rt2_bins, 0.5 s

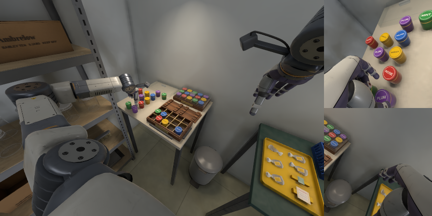R 519 -1 335, 0 0 -100, 100 0 0, 96, tips 15 -12 123, 21 106 124, 4 106 125, -13 107 122, -28 104 102. L 466 575 91, -1 0 -100, -69 -72 0, 33, tips 15 -14 124, 15 -80 125, 7 -44 74, -10 -41 66, -21 -39 60. Base. Camera 115 54 544, 58 49 -65, 64 -77 0

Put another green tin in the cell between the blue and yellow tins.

0 128 128 128 128 128 128 0 128 128 128 128 128 128 128 128 128 128 128 128 128 128 128 110 180 114 128 128 130 168 128 128 128 128 128 128 128 128 128 128 128 128 128 128 128 128 128 128
